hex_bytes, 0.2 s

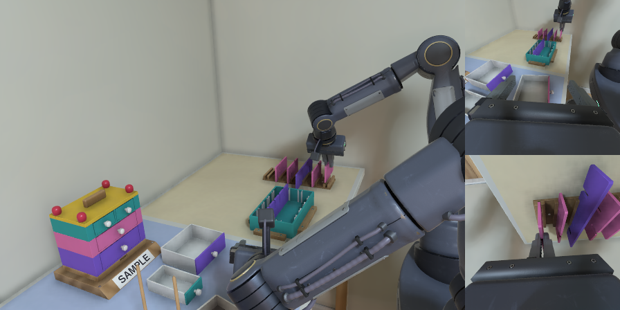R 289 450 1099, 24 85 47, -89 0 45, 4. L 53 412 581, 17 35 92, 98 8 -21, 110. Base. Camera 530, -2 34 94, 100 6 0

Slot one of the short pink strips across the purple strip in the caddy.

7DC83160474F8016EAFFE800800800800800800000800800800
